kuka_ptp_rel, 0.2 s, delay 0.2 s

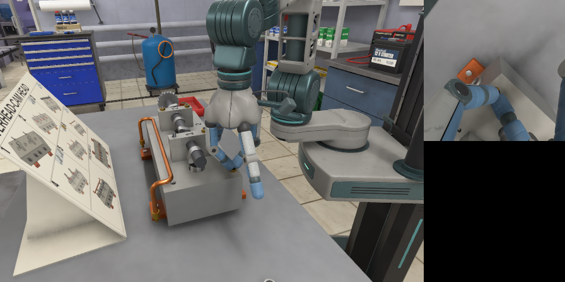R joints -10 -47 -4 116 0 67 35, 384 279 122, 0 0 -100, 93 38 0, 0, tips 0 -6 156, 110 0 149, 0 7 157, -109 0 150. Torso joints 546. Base. Camera 386 738 413, 8 -88 -47, -100 -8 -3

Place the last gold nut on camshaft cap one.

PTP_REL {A1 -0.58, A2 0.87, A3 -1.25, A4 -4.64, A5 -0.10, A6 5.84, A7 -0.66}
SET_ring({ring_x -1.5, ring_y 0.0, ring_z -1.1})
